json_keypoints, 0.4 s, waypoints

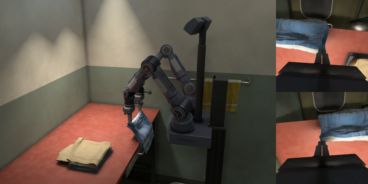R 436 -137 961, 0 0 -100, 0 100 0, 2. L 436 119 962, 0 0 -100, 0 100 0, 3. Base. Camera -132 1782 1768, 28 -91 -32, -96 -28 -2
{"right": {"points": [436.3, -137.2, 1081.5, 435.9, -148.5, 961.5, 435.9, -126.0, 961.5]}, "left": {"points": [435.9, 119.1, 1081.8, 435.7, 130.3, 961.8, 435.7, 107.6, 961.8]}, "base": [0.0, 0.0, 0.000]}

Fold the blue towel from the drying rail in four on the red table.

{"right": {"points": [480.0, -133.0, 1061.3, 486.7, -142.8, 941.5, 486.7, -122.4, 941.5]}, "left": {"points": [480.0, 123.9, 1061.6, 486.5, 133.6, 941.7, 486.5, 113.6, 941.8]}, "base": [0.0, -0.2, 0.001]}
